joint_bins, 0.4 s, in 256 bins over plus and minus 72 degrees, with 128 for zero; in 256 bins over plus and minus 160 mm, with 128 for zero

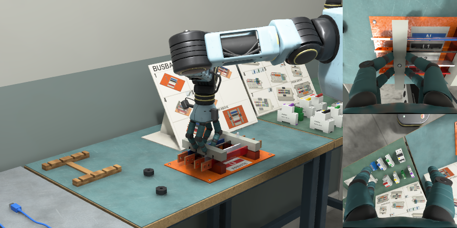R joints 95 39 -82 87 94 -101 -41, 519 -178 1139, 0 0 -100, 0 100 0, 112, tips 19 -66 131, 19 66 131, -19 66 131, -19 -66 131. L joints 42 89 -67 123 -105 69 -30, 346 366 921, 0 0 -100, 41 -91 0, 17, tips 19 16 129, 19 -17 131, -19 -17 130, -19 16 130. Torso joints 785. Base. Camera -1103 994 1511, 90 -32 -30, -34 -94 0

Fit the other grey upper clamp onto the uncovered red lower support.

128 128 128 128 128 128 128 255 128 128 128 128 128 128 128 128 128 128 128 128 126 127 127 126 126 126 128 5 127 128 129 128 128 128 128 128 128 128 128 128 128 128 128 128
